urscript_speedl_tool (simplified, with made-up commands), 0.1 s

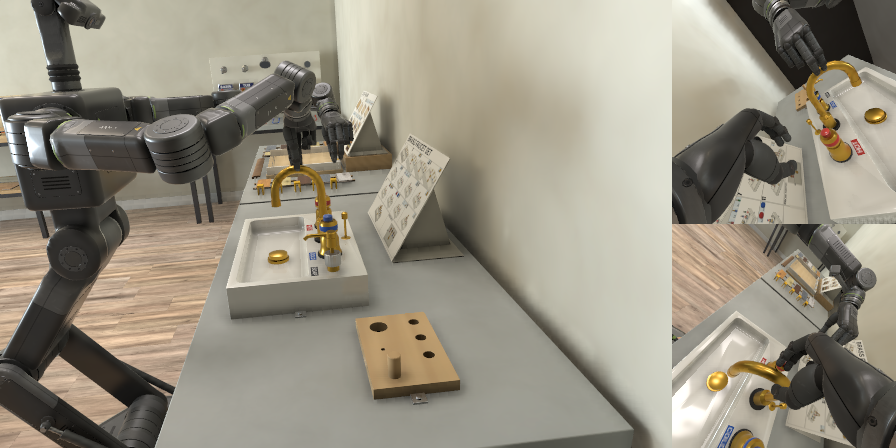R -111 239 1148, 2 100 2, -9 -2 100, 28, tips 14 25 124, 24 67 125, 7 68 126, -10 41 64, -22 40 58. L -17 267 1337, 9 94 -33, -25 34 91, 29, tips 15 -25 125, 23 -69 125, 7 -69 125, -10 -40 66, -21 -39 60. Base. Camera 519, -2 33 94, 100 6 0

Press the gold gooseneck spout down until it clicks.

right: speedl(in_tool([0.004, 0.002, -0.011, 0.00, 0.00, 0.00]), a=5)
right: rq_move(182)
right: set_thumb([0.000, 0.000, 0.000])
right: set_index([0.000, 0.000, 0.000])
right: set_middle([0.000, 0.000, 0.000])
right: set_ring([0.000, 0.000, 0.000])
right: set_little([0.000, 0.000, 0.000])
left: speedl(in_tool([0.000, 0.000, 0.000, 0.00, 0.00, 0.00]), a=5)
left: rq_move(178)
left: set_thumb([0.000, 0.000, 0.000])
left: set_index([0.000, 0.000, 0.000])
left: set_middle([0.000, 0.000, 0.000])
left: set_ring([0.000, 0.000, 0.000])
left: set_little([0.000, 0.000, 0.000])
set_base([0.000, 0.000, 0.00])
